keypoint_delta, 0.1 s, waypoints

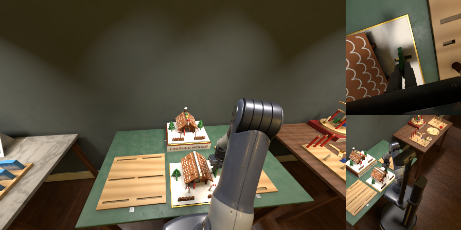R 272 703 393, 0 100 -1, 100 0 9, 8. Base. Camera 782, 0 59 81, 100 0 0

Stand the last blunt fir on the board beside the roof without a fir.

R500500499489501501512501503 B500500500
